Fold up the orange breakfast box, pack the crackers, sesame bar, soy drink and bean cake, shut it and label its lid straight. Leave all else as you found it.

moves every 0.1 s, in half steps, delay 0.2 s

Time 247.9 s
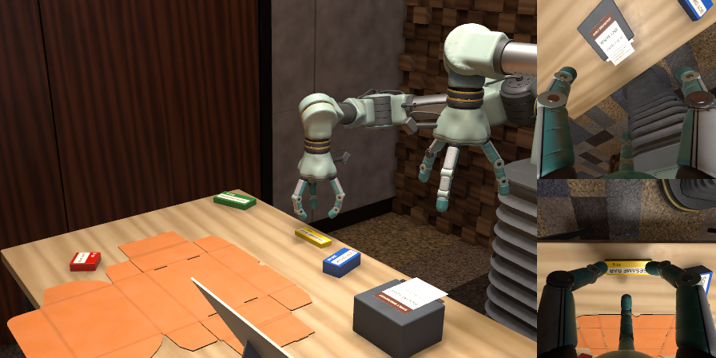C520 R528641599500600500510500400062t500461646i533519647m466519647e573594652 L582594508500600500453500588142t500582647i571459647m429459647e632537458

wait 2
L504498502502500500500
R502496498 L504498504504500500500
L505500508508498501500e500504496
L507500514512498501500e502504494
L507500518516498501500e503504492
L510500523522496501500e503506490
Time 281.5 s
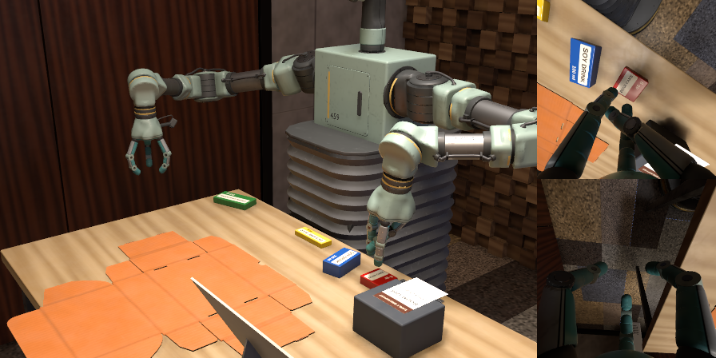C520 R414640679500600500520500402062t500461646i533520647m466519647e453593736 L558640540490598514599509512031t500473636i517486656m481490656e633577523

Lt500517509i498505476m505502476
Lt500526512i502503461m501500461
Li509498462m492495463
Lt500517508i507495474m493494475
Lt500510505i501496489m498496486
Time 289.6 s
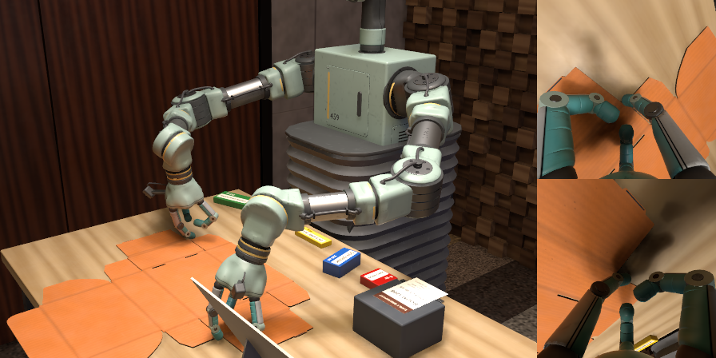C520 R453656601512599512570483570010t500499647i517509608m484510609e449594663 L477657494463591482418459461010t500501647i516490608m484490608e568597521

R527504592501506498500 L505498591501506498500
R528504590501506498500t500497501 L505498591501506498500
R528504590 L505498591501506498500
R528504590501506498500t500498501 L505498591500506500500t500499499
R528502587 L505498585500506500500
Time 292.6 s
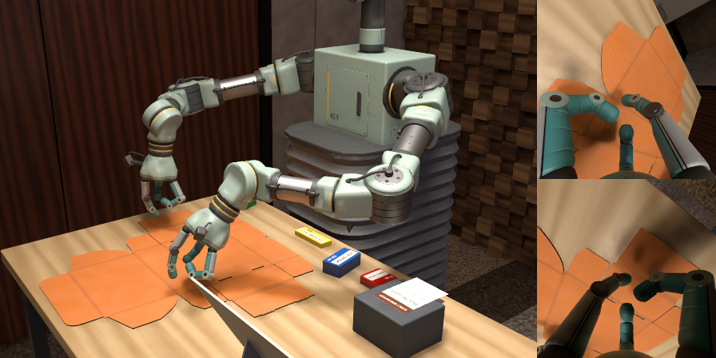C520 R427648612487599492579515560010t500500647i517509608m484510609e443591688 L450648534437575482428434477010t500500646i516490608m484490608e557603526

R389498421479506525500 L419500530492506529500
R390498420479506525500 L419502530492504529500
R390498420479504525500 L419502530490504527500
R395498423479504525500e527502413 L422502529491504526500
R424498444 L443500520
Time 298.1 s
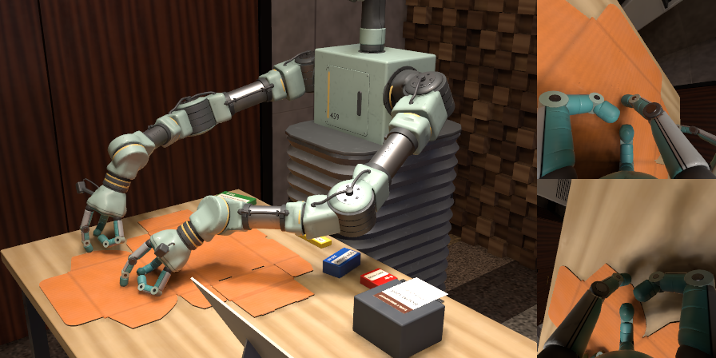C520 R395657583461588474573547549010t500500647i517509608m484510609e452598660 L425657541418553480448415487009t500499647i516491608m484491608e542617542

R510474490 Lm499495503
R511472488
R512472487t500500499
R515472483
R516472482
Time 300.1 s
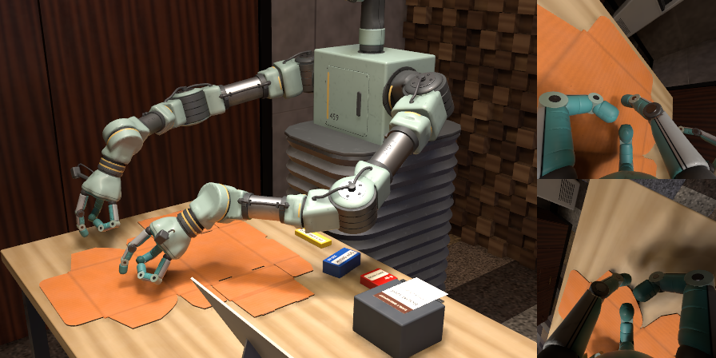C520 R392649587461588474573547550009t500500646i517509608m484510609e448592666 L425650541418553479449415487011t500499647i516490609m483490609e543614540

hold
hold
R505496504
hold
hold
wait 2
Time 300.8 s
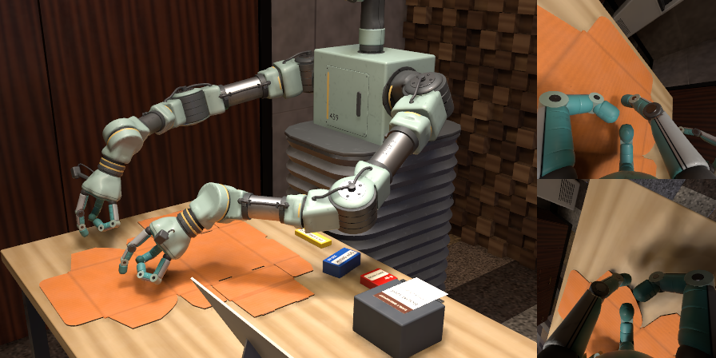C520 R392649588461588474573547550009t500500646i517509608m484510609e448592666 L425649541418553479449415487010t500499647i516490608m483490609e543614540

R503498502489518492500 L524494508525484496500
R503498502478536486500 L545490516552468493500
R502498504468550479500 L563488522573454492500
R502498504466554475500 L570488526582446493500
R502498504466556472500 L574490527582442496500
R502498504466558472500 L573490526581440497500
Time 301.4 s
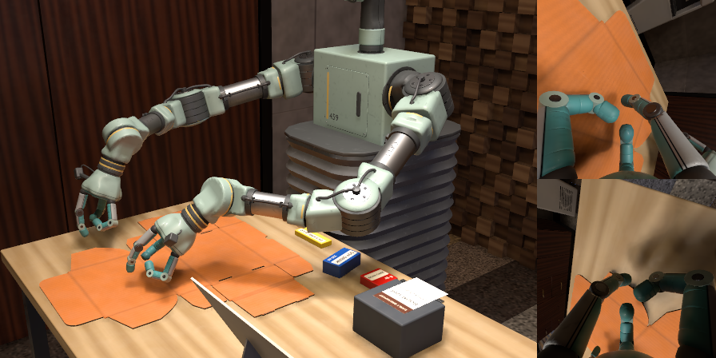C520 R392649588462588471582546534009t500500646i517509608m484510609e448594667 L430649543422559481450421464010t500499647i516490608m483490609e545615539

R502500504467558471500 L573492526580438499500
R502498504467558471500 L574492524580436502500
R502498504467558471500 L574494524579434503500
R504500505468558469500 L574496524578432505500
R502498504468558469500 L572496523578432505500
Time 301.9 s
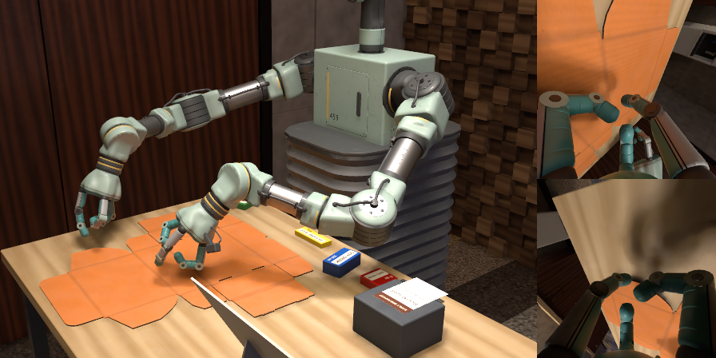C520 R392649588467588465594532491009t500500646i517509608m484510609e448597670 L444648548429569486475457413010t500499647i516490608m483490609e552620537

R502500504469558468500 L572496523578432505500
R502498504469556465500 L571496525578432505500
R502498504469556465500 L569498524577432507500
R502500504470556463500 L569498524577434507500
R502500504472556464500 L569500524580434506500
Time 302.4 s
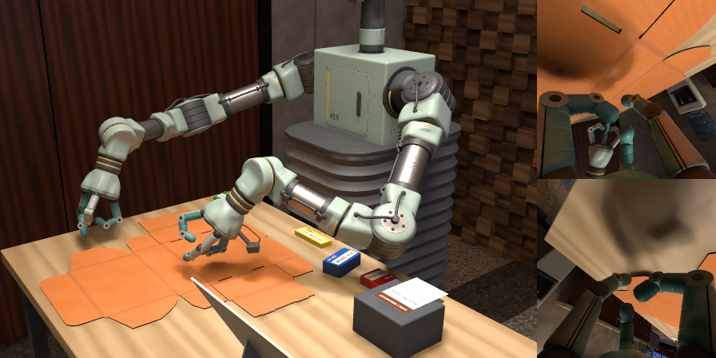C520 R392649588471586459587506450009t500500646i517509608m484510609e448602672 L458648553432572493519508402010t500499647i516490608m483490609e562628538

R502500504473556463500 L571500522581434505500
R502498504474556461500 L571502522579434503500e559540518
R502498504474556461500 L569502524580436502500e559538521
R502500504475556459500 L569502524580436499500e559536521
R502500504475554459500 L569502524581438497500
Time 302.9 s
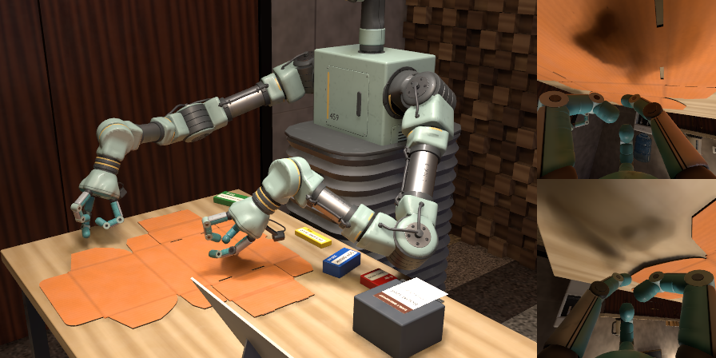C520 R392650588475584452560475424009t500500646i517509608m484510609e449606673 L471648557430572500556554437010t500499647i516490608m483490609e574635540

R502498504475554459500 L568504522582438496500
R502500504476554458500 L568506522582440493500
R502498504477554456500 L566506521584440490500
R500498503476554455500 L566506521582440486500
R502498504479550457500 L562504520579444483500
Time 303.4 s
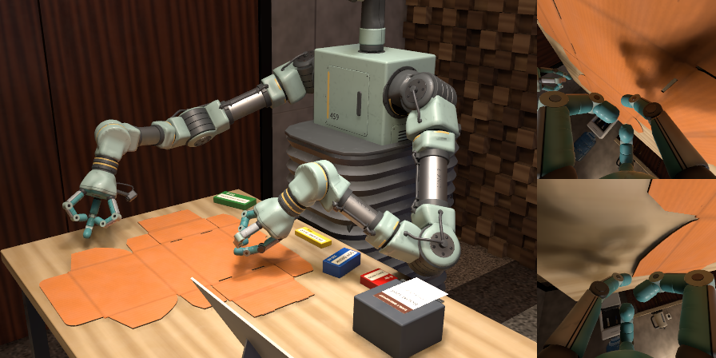C520 R392650589479582447518450415009t500500646i517509608m484510609e451609673 L484649562429570509571571500010t500499647i516490608m483490609e586642543

R502500504484536468500 L545504516558460488500e540508510
L527500510e521508508
L511498505515490496500
L505498504
R502496501500502500500
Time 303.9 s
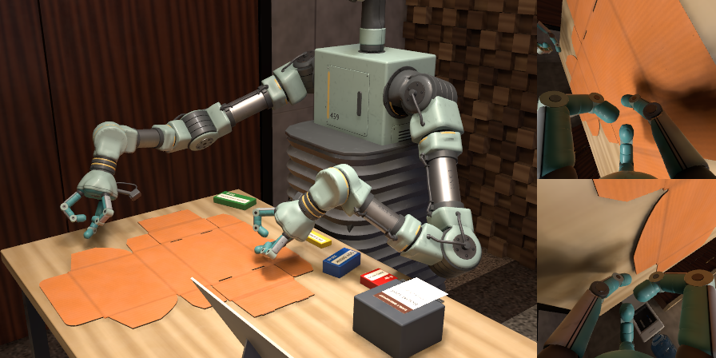C520 R392650589484580442480440423009t500500646i517509608m484510609e452611673 L495650565430569519567553553010t500499647i516490608m483490609e597643545

hold
hold
hold
R504512498 L502518501
R504526495 L500536503
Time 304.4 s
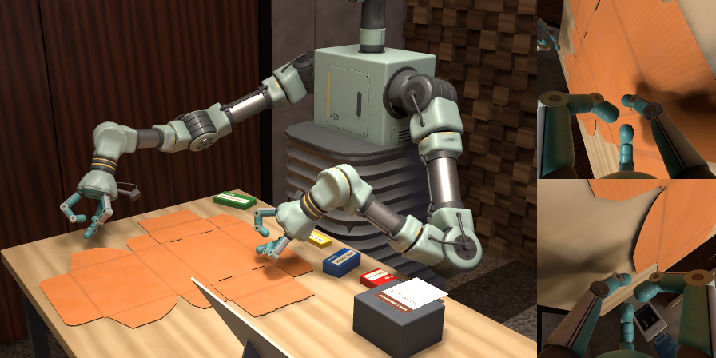C520 R392650589484580442478440423009t500500646i517509608m484510609e452611673 L495650565431570520566550555010t500499647i516490608m483490609e597644545

R505536489 L500548503
R508536486 L500544503
R511526478 L502530501
R516514472 L502516501t500501500
R518504466 Lt500504502
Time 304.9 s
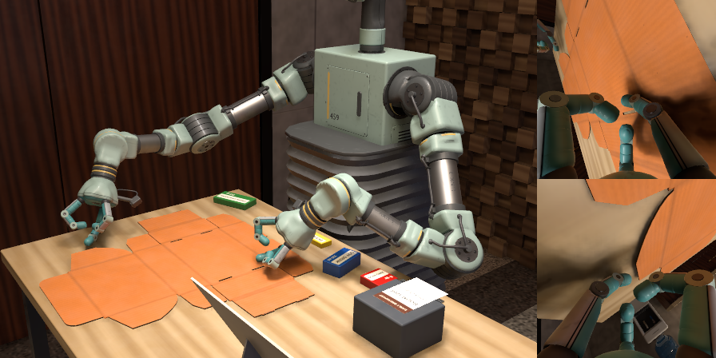C520 R393655587484580442478440423009t500500646i517509608m484510609e453613671 L495657566431570520567550555010t500499646i516490608m483490609e599646548

R519498464499498502500 Lt500506504
R516496467496492505500 Lt500508504
R517494470493484510500 Lt500509505
R514494478490474517500 Lt500510506
R513490485486466522500 Lt500511506
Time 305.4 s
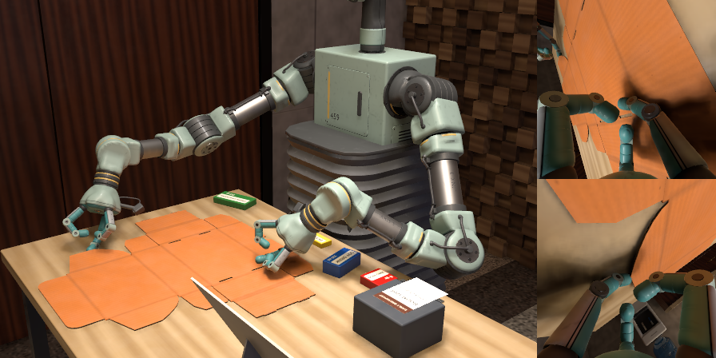C520 R395657582483580442479439423009t500500646i517509608m484510609e455613666 L495658566430569520566551555014t500494643i516490608m483490609e599647549

R511482491481464526500 Lt500512507
R507472498477464525500t500501500 Lt500513507
R508464503471466526500 Lt500514508
R510456507467470525500t500501500 Lt500516508
R512452511464472526500 L502508501t500517508
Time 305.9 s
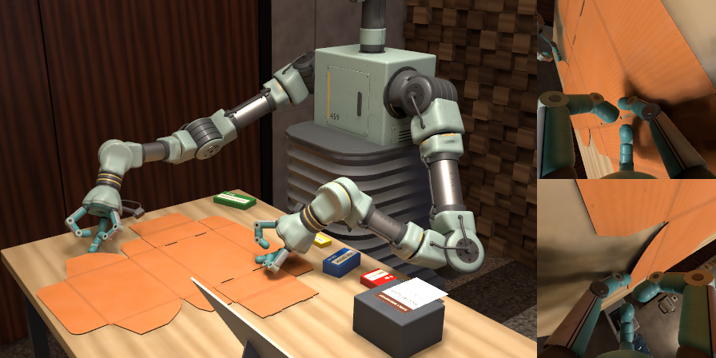C520 R397655578486571431504431428010t500499647i517509608m484510609e455616668 L495658566430569519566551555014t500494643i516490608m483490609e599647549

R512452514461476526500t500502499 Lt500517508
R514452515461476526500 Lt500519509
R515452516460476528500t500503499 Lt500519509
R518454516460476528500 Lt500520509
R518456516462474529500t500504498 Lt500521510
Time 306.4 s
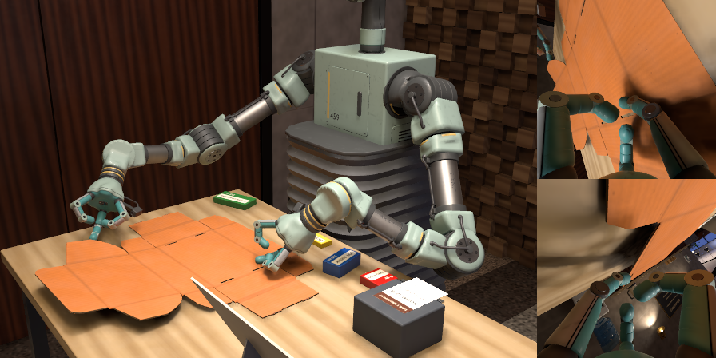C520 R399647578490553416527420446010t500498648i517509608m484510609e457623677 L495657565430569519566551555013t500495644i516490608m483490609e599647549

R520460517463472527500 Lt500522510
R520460517466470527500 Lt500523510
R521462518467470528500t500505497 Lt500523510
R523462517467470528500 L503514502500500497500t500524510
R524462518468470531500t500505497
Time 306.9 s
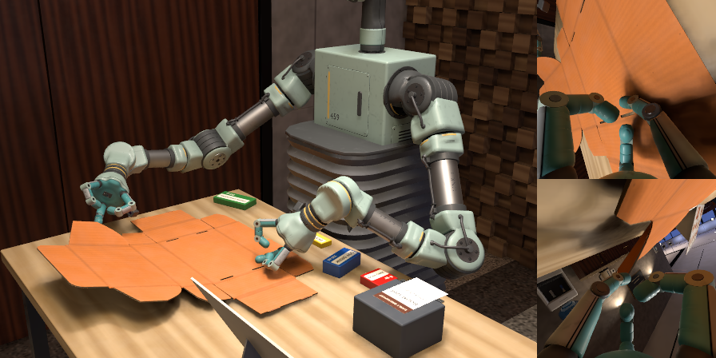C520 R403638581499527404551417476010t500499648i517509608m484510609e459628681 L495657565430569519566552555012t500497645i516490608m483490609e599647549

R527462520469470532500t500503498 Lt500524509
R529466521471472536500t500498501 Lt500524509
R532466524473474537500
R534466525473476540500 Lt500525509
R536466526475476541500
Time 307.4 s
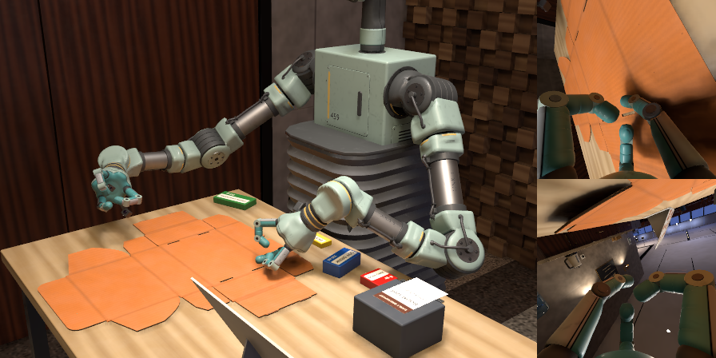C520 R408631585516508402569428505011t500503645i517509608m484510609e458626681 L495657565430568519565552555011t500498646i516490608m483490609e599647549

R537468527478474541500t500499500
R540470527479474542500 Lt500525509
R542474528479474542500
R543478529479474542500
R544480532480474540500 Lt500525509
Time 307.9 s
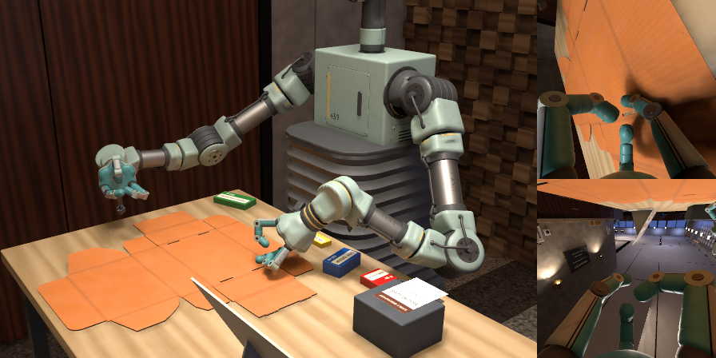C520 R414625589529499404582448525010t500500646i517509608m484510609e457625682 L495657565430568519565552555010t500499646i516490608m483490609e599647549

R546482531482472541500
R546484531484472543500 Lt500526510
R545486530485474541500
R533490522490482530500
R521494513494488518500
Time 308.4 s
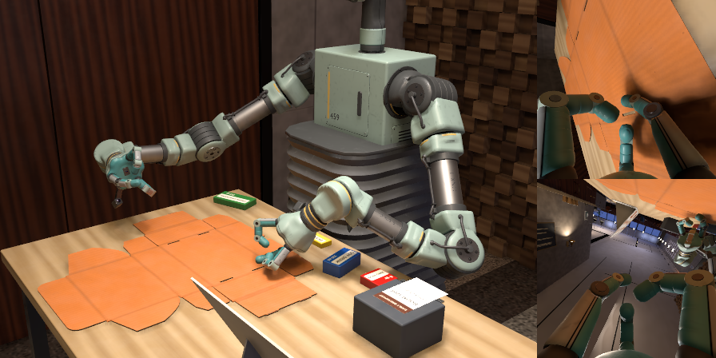C520 R423621595546498411586477545009t500500646i517509608m484510609e455623685 L495657565430568519565552555010t500499646i516490608m483490609e599647549

Lt500526509
hold
hold
hold
hold
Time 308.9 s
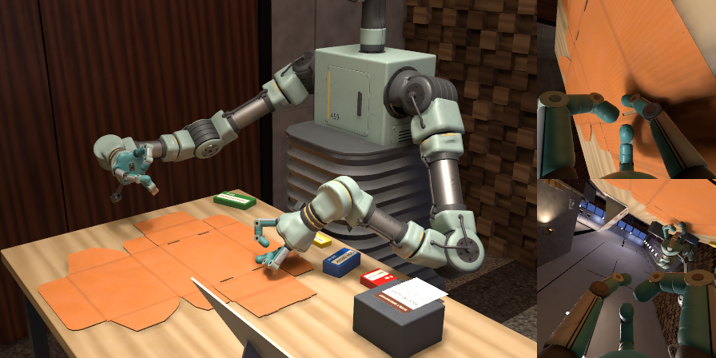C520 R428620599555501416583494555009t500500646i517509608m484510609e454621687 L495657565429568519565552555010t500500647i516490608m483490609e599647549

hold
Lt500527509
R501498498
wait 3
R516498509496492512500
R530498520491484526500
R542498528486478537500
R548500530483474540500
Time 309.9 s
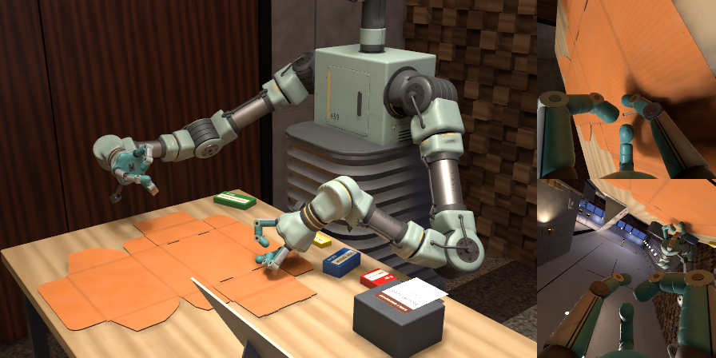C520 R428620599556502417583495556009t500500646i517509608m484510609e454621687 L495657565429568519565552555010t500500647i516490608m483490609e599647549

R549504531485472541500
R548508530487470542500 Lt500526508
R548510530489470542500
R546512529492468541500
R544512527494468542500 Lt500525509
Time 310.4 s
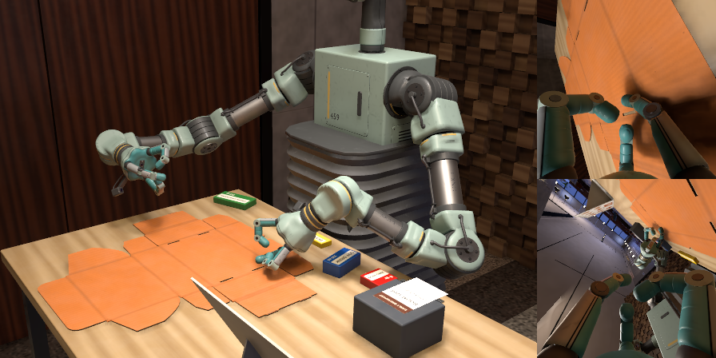C520 R436621604566509425573518566009t500500646i517509608m484510609e453619691 L495657565429568519565552555010t500500647i516490608m483490609e599647549

R543514526495468541500 Lt500524509
R544520527495470544500
R544522527494474545500
R547528527493478547500 Lt500523509
R544530527493480544500e505508534
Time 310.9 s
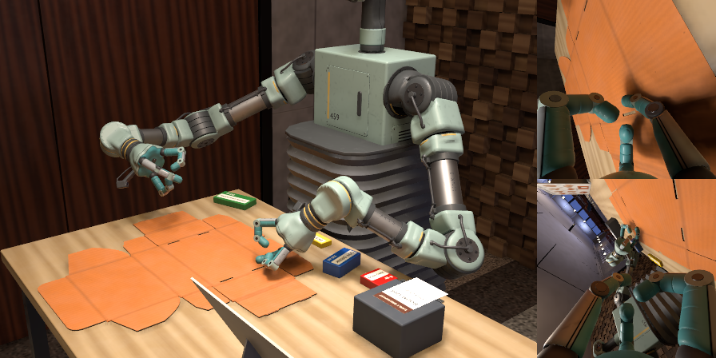C520 R445625610576527441547541578009t500500646i517509608m484510609e451616694 L495657565430568519565552555010t500500645i516490608m483490609e599647549

R539532524492482541500
R533526519492484534500 Lt500522509
R520516510
R504500501499498504500
R487484491503506485500 Lt500522510
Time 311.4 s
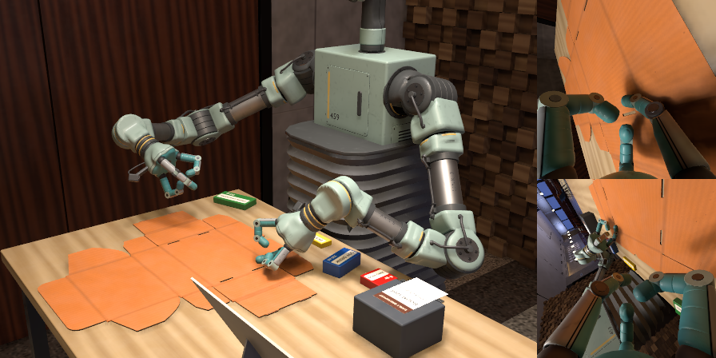C520 R453631615572546449522555581009t500500646i517509608m484510609e451617701 L495657565430568519565552555010t500500645i516490608m483490609e599647549

R473470483508514469500
R465464477510518460500
R460464473509520454500 Lt500523509
R460468473507522453500 Lt500524509
R459472475506526455500
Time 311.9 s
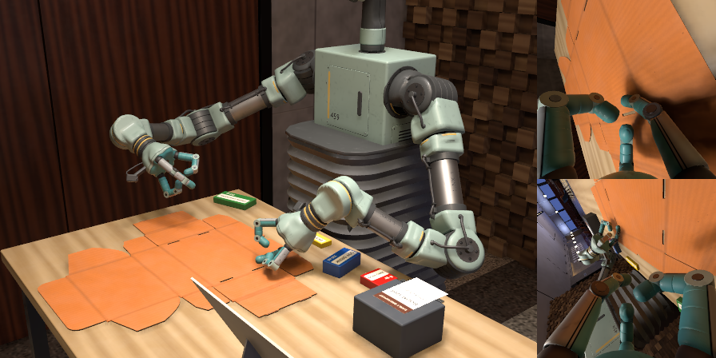C520 R450629614574541447529551581009t500500646i517509608m484510609e451616698 L495657565430568519565552555010t500499646i516490608m483490609e599647549

R459474475505528456500
R459478475503530458500
R460482473503530458500
R460484473506532458500
R458488472511530458500
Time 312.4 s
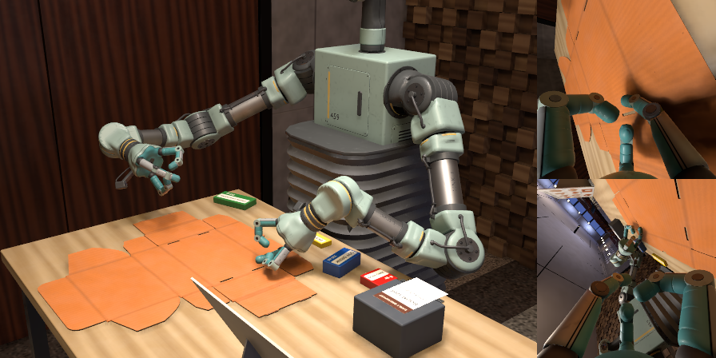C520 R442623608574521436556535575009t500500646i517509608m484510609e451617693 L495657565430568519565552555010t500499646i516490608m483490609e599647549

R457488471513530458500 Lt500525509
R455490470515528459500
R456494468516528457500
R456498468516528457500
R456502468516528457500
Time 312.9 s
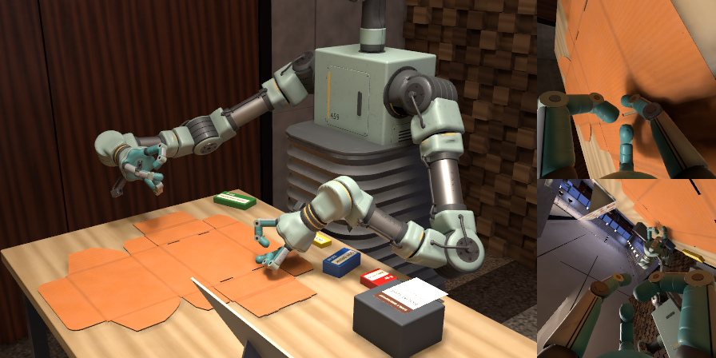C520 R434621603565507424575514565009t500500646i517509608m484510609e453620689 L495657565430568519565552555010t500499646i516490608m483490609e599647549

R456504468515528456500
R452508467515528459500e511510468
R446516465512532469500
R440520464511534481500 L502512504
R435522484510532493500 L502496504t500526509
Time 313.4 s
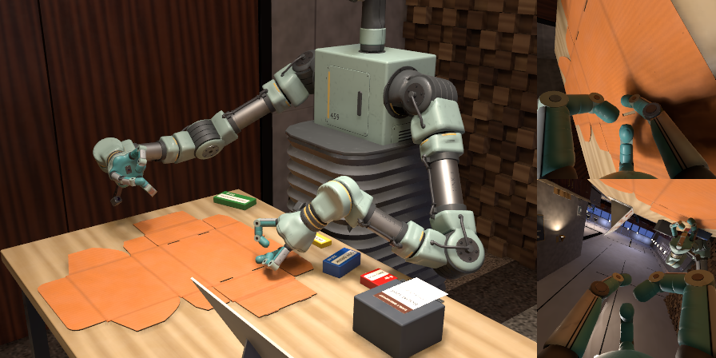C520 R424621596549499413586481548009t500500646i517509608m484510609e455622685 L495657565430568519565552555010t500499646i516490608m483490609e599647549

R433516510508530499500 L502474504
R434508546507524500500 L504454505e479480475
R440502568506520502500 L505444506
R459498559 L504452505
Lt500491497
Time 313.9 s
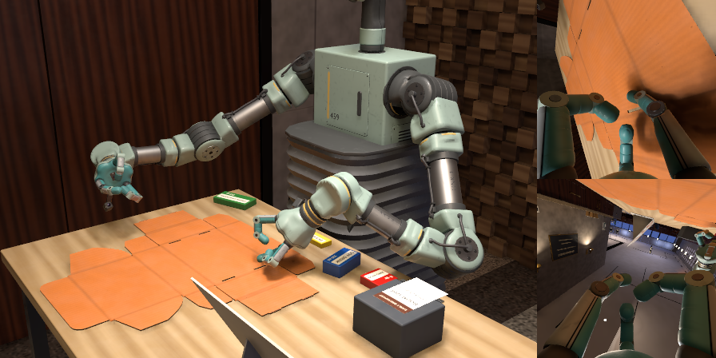C520 R412625593532501405591472530009t500500646i517509608m484510609e455622684 L495655565430569519566551555016t500509651i516490608m483490609e598645547

R494498515 Lt500481494
Lt500479493
R502496501 Lt500486495
Lt500493497
Lt500497498 B501500501
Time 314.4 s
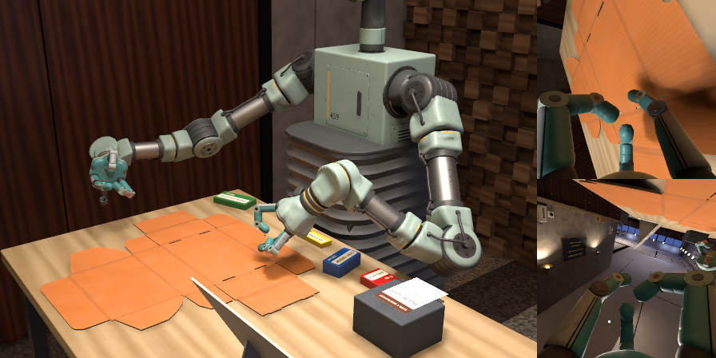C520 R405625601525503403593472523009t500500646i517509608m484510609e454621688 L495648566431570519566551555015t500508650i516490608m483490609e596642544

B507496506
B516491513
B521489516
B517491513
hold
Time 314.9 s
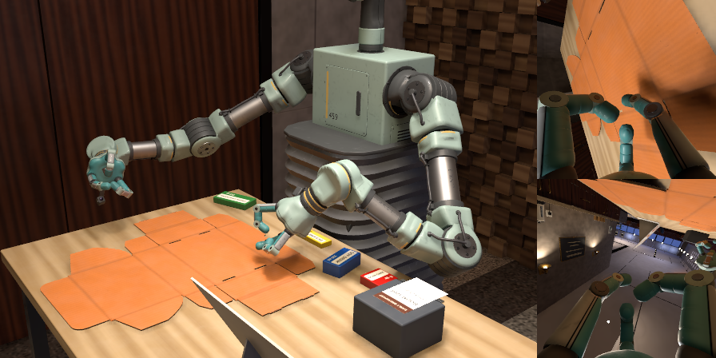C520 R403624598527503404593473525009t500500646i517509608m484510609e450621686 L495648564430569518565551556010t500500647i516490608m483490609e594642544

hold
hold
hold
hold
hold
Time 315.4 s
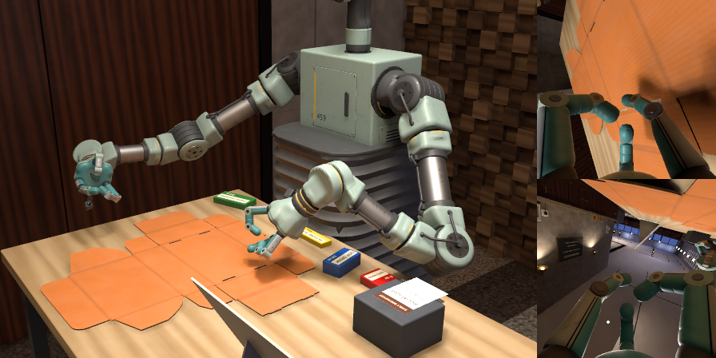C520 R399624594529503404592473527009t500500646i517509608m484510609e444621683 L491648562430569516564551558010t500500647i516490608m483490609e592642544

hold
hold
hold
hold
hold
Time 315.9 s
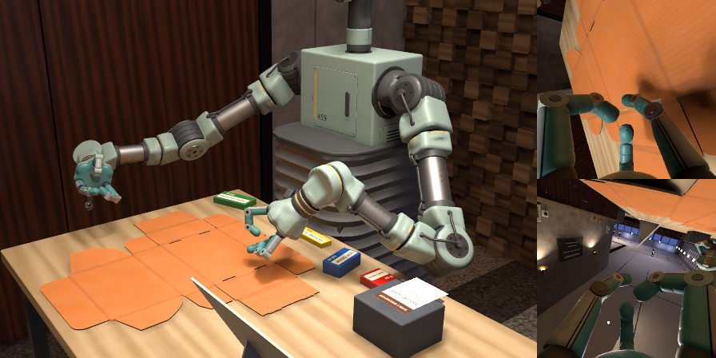C520 R399625593529503404592472527009t500500646i517509608m484510609e444621683 L490648562430570516564551558010t500500647i516490608m483490609e592642544

hold
hold
hold
Le502490488
Le508468468
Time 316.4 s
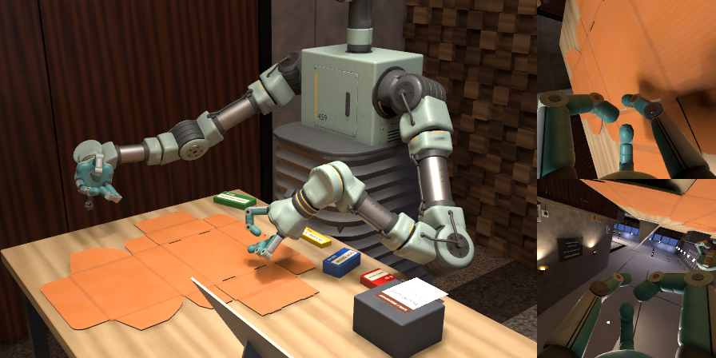C520 R399625593529503404592472527009t500500646i517509608m484510609e444621683 L491648562430570516564551558010t500500647i516490608m483490609e592642544

Le516444448
Le517428437
Le515422436
Le512420440
Le506420444
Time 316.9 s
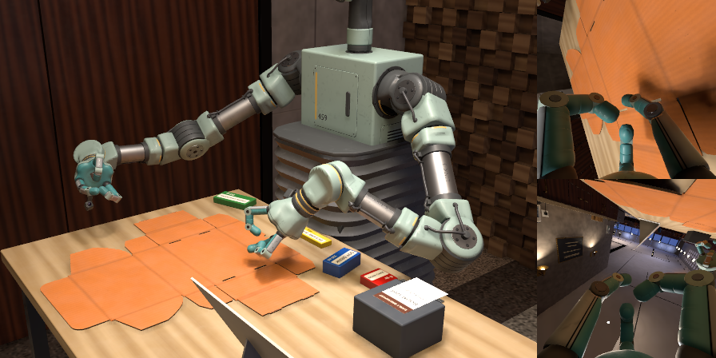C520 R399625593529503404592472527009t500500646i517509608m484510609e444621683 L491648562430570516564551558010t500500647i516490608m483490609e594636537

Le503420448
Le499422453
Le495422458
Le493426464
Le491428467
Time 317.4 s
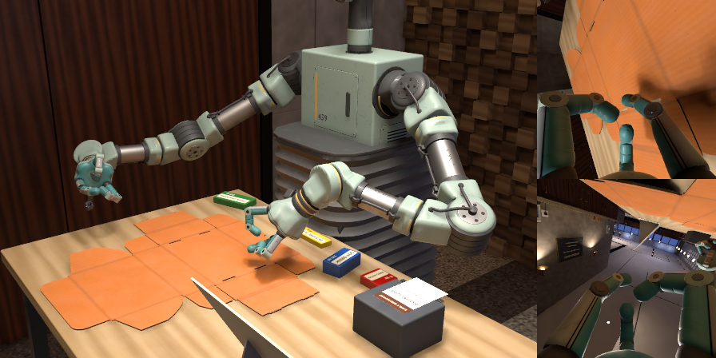C520 R399625593529503404592472527009t500500646i517509608m484510609e444621683 L491648562430570516564551558010t500500647i516490608m483490609e596620526

Le488430470
Le486432473
Le483434476
Le482434478
Le479436481
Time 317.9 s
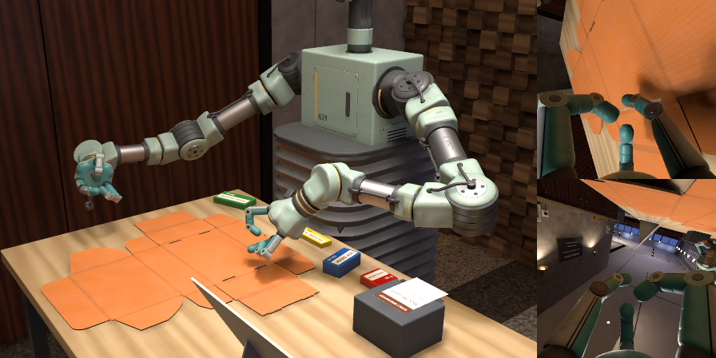C520 R399625593529503404592472527009t500500646i517509608m484510609e444621683 L491648562430570516564551558010t500500647i516490608m483490609e594606520

Le480440484
hold
hold
hold
hold
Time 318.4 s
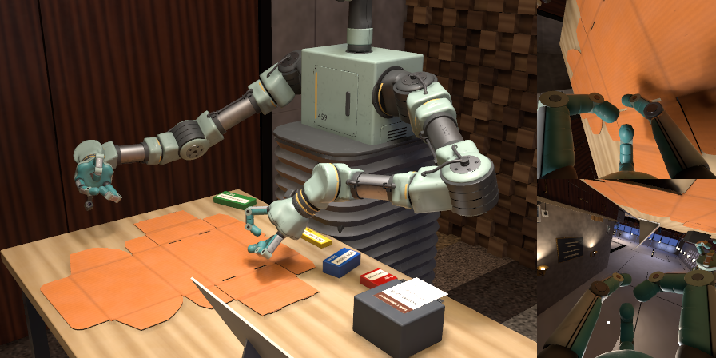C520 R399625593529503404592472527009t500500646i517509608m484510609e444621683 L491648562430569516564551558010t500500647i516490608m483490609e591595516

hold
R500508497521506483500 L505498504
R496522492541512464500 L508500506
R494532488558520449500 L511504509
R493534487565526444500 L511506509
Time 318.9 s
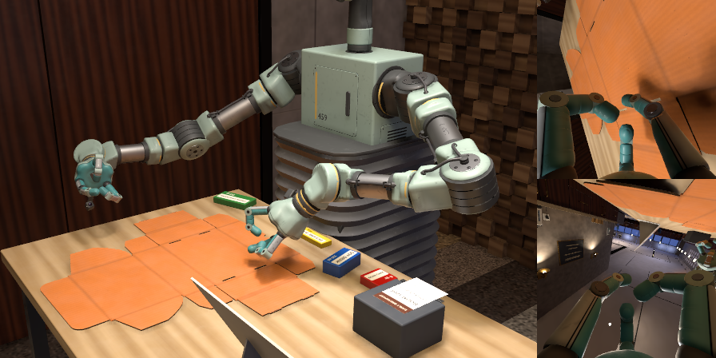C520 R399626593528507404591467525009t500500646i517509608m484510609e444621683 L491648562430570516564551558010t500500647i516490608m483490609e591594516

R491536485566532443500 L509508507502502501500
R491536485566538443500 L508508506503502500500
R492538484565544444500 L511508506
R491538485562550447500e489478476 L511508506
R491538485558554449500e491478470 L511504509
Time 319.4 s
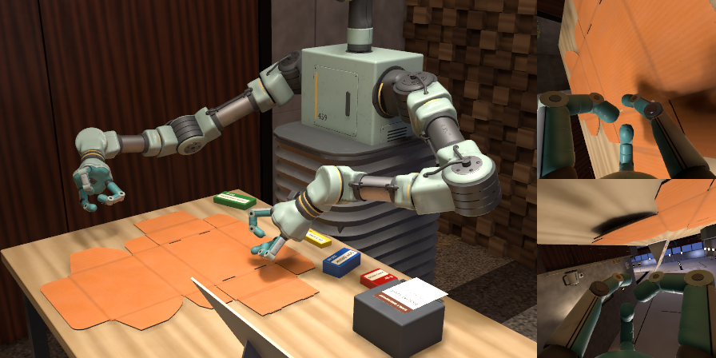C520 R397635590519538410573433487009t500500646i517509608m484510609e442618685 L493650563430569517564550558010t500500647i516490608m483490609e593595517

R491538483557558451500 L513502510
R491538483555562454500 L511498512
R492538481555566457500 L514498511497500500500
R491538483553570463500 L513498513497498500500
R492536484549570467500 L511496512
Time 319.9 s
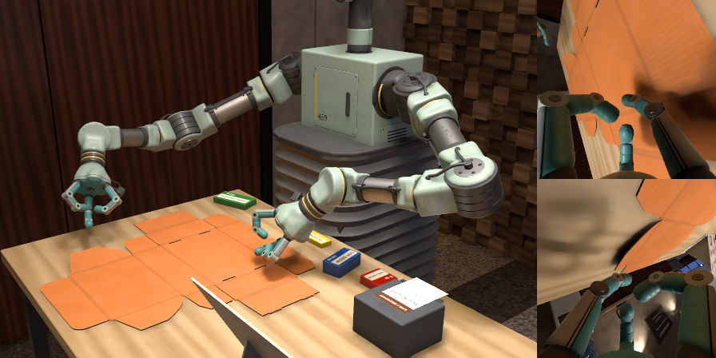C520 R394644587507567426535429439009t500500646i517509608m484510609e441613680 L495651564430569518565550558010t500500647i516490608m483490609e594596517

R494524488536552477500 L508496509
R498512493520532488500
R500504500
hold
hold
